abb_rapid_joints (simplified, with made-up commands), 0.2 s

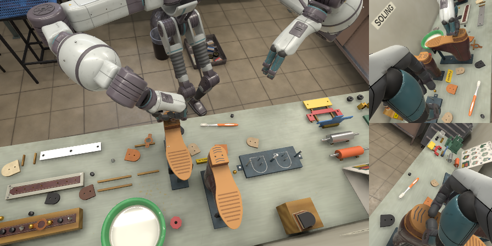R joints 138 93 -102 109 121 -73 -54, 546 -482 232, 0 0 -100, 37 93 0, 0, tips 24 42 134, 28 67 136, 9 54 93. L joints 106 17 -49 107 81 -92 9, 621 -128 373, -1 0 -100, -29 96 0, 31, tips 22 -32 153, 29 -83 155, 5 -84 154. Torso joints 405. Base. Camera 909 -685 909, -41 30 -86, 54 84 3
T_ROB_R: MoveAbsJ [137.7,92.7,-101.6,109.4,121.1,-73.5,-54.4], v10, fine, tool0;
T_ROB_R: g_MoveTo 0.0;
T_ROB_R: Set_thumb [24.1,41.7,133.7];
T_ROB_R: Set_index [27.7,66.8,135.6];
T_ROB_R: Set_middle [8.7,54.2,92.5];
T_ROB_L: MoveAbsJ [106.2,17.4,-49.0,106.9,81.0,-92.1,8.6], v10, fine, tool0;
T_ROB_L: g_MoveTo 30.5;
T_ROB_L: Set_thumb [21.5,-32.4,153.1];
T_ROB_L: Set_index [29.5,-83.1,154.9];
T_ROB_L: Set_middle [5.3,-83.6,154.4];
Set_torso [405.4];
Set_base [0.0,0.0,0.0];

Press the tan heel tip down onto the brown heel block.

T_ROB_R: MoveAbsJ [137.3,92.8,-101.7,109.5,121.0,-73.0,-54.7], v30, fine, tool0;
T_ROB_R: g_MoveTo 0.4;
T_ROB_R: Set_thumb [24.1,46.8,133.7];
T_ROB_R: Set_index [28.1,65.4,135.5];
T_ROB_R: Set_middle [8.7,54.4,92.8];
T_ROB_L: g_MoveTo 30.4;
T_ROB_L: Set_thumb [21.4,-32.4,153.2];
T_ROB_L: Set_index [29.4,-83.0,154.9];
T_ROB_L: Set_middle [5.6,-84.3,154.6];
Set_base [0.1,0.1,0.0];
